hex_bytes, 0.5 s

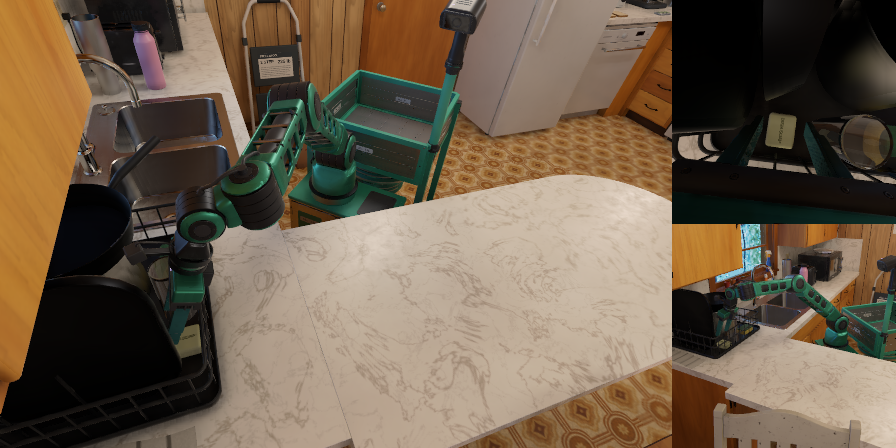R -286 653 394, -35 93 -13, -32 0 95, 67. Camera 752, 3 69 72, 100 -5 0

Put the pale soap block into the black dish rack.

6EA8082CE812A5B7F5311
